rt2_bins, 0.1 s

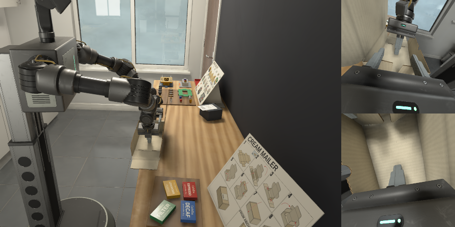R 501 7 18, 7 37 -93, 99 -16 1, 0. L 520 108 81, -16 -97 -19, -99 16 0, 72. Base. Camera 448 -1234 746, 12 90 -41, 99 -11 4

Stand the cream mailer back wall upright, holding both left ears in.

0 130 127 137 128 128 128 254 129 128 127 128 126 128 108 128 128 128
